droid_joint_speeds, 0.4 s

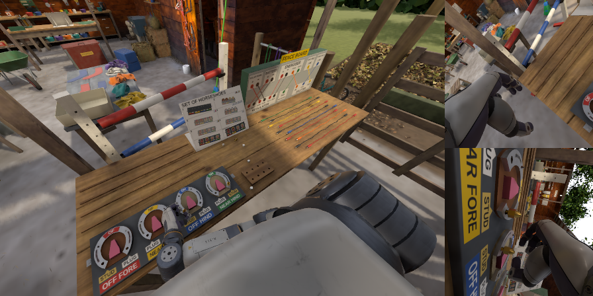R joints 11 8 -74 101 -52 -96 19, 394 -30 927, 40 -73 -55, 88 47 2, 13, tips 18 27 106, 18 66 108, 6 43 74, -10 40 65, -22 39 59. L joints 71 81 -64 106 87 -60 4, 530 400 1196, 0 0 -100, -94 34 0, 67, tips 15 -6 124, 24 -87 126, 6 -88 125, -10 -41 66, -22 -39 60. Torso joints 863. Base. Camera 115 -43 1572, 55 -37 -75, -55 -83 0

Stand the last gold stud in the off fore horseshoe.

[-0.09, 0.07, 0.69, 0.54, 0.64, -0.04, 0.09, 0.86, 0.000, 0.000, 0.000, 0.000, 0.000, 0.000, 0.000, 0.000, 0.000, 0.000, 0.000, 0.000, -0.001, 0.000, 0.003, 0.00, 0.00, 0.00, 0.00, 0.00, 0.00, 0.00, 0.31, 0.000, 0.000, 0.000, 0.000, 0.000, 0.000, 0.000, 0.000, 0.000, 0.000, 0.000, 0.000, 0.000, 0.000, 0.000, 0.000, 0.000, 0.000, 0.000]
